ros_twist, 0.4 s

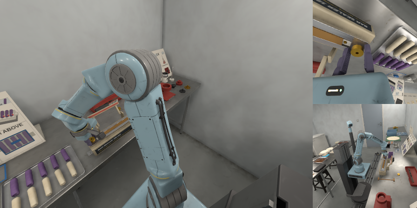R 434 109 79, 0 0 -100, -65 76 -1, 35. Base. Camera -2 121 551, 53 -58 -62, -74 -68 0

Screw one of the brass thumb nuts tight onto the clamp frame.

twist: {linear: {x: -0.013, y: -0.030, z: -0.001}, angular: {x: -0.02, y: 0.01, z: 1.94}}
gripper: {position: 0.035}
cmd_vel: {linear: {x: 0.000, y: 0.000}, angular: {z: 0.000}}
